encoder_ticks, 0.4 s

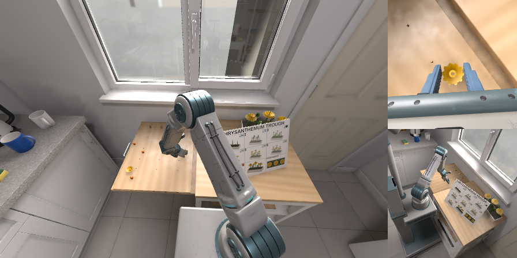R joints -31 50 12 110 -81 39 142, 521 250 22, 45 -26 -85, -50 -87 0, 39. Torso joints 536. Base. Head 3 46. Camera 4 154 769, 70 3 -72, 5 -100 0
1694,2617,2182,3295,1124,2487,3660,39,536,0,0,2048,2080,2568

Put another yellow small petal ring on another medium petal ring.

1805,2517,2177,3334,1186,2464,3535,29,536,0,0,2048,2080,2568
